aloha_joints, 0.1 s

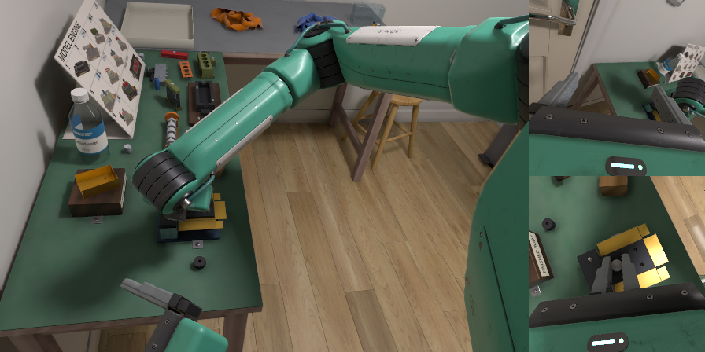R joints 60 45 -89 104 -137 104 144, 529 -335 795, 8 -57 -82, -99 -13 0, 15. L joints 7 14 -44 139 -16 -75 -130, 470 28 984, 86 -31 -40, -17 -92 35, 110. Torso joints 657. Base. Camera 318 155 1379, 10 -72 -69, -97 -23 10
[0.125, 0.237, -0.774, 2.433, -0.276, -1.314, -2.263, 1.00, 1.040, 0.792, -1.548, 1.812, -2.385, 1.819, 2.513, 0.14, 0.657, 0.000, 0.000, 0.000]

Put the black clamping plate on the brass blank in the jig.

[0.124, 0.238, -0.774, 2.433, -0.276, -1.314, -2.263, 1.00, 1.036, 0.789, -1.549, 1.807, -2.389, 1.816, 2.513, 0.00, 0.657, 0.000, 0.000, 0.000]
